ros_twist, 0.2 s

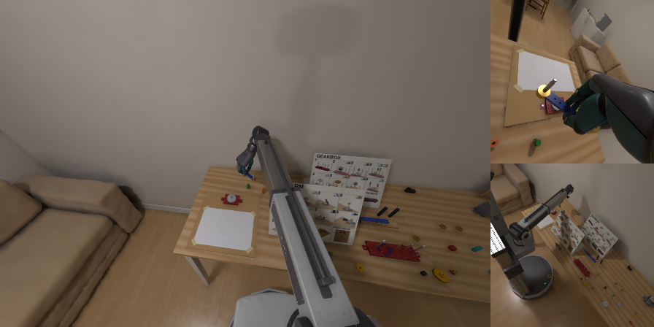R 669 283 207, 2 3 -100, -79 62 0, 12, tips 15 33 122, 24 60 122, 6 60 123, -8 29 64, -17 31 57. Base. Camera 36 185 872, 72 11 -68, 16 -99 0

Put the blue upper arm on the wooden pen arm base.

twist: {linear: {x: -0.039, y: 0.036, z: -0.044}, angular: {x: 0.00, y: 0.00, z: 0.02}}
gripper: {position: 0.000}
thumb: {thumb_x: 0.000, thumb_y: 0.000, thumb_z: 0.000}
index: {index_x: 0.000, index_y: 0.000, index_z: 0.000}
middle: {middle_x: 0.000, middle_y: 0.000, middle_z: 0.000}
ring: {ring_x: 0.000, ring_y: 0.000, ring_z: 0.000}
little: {little_x: 0.000, little_y: 0.000, little_z: 0.000}
cmd_vel: {linear: {x: 0.000, y: 0.000}, angular: {z: 0.00}}
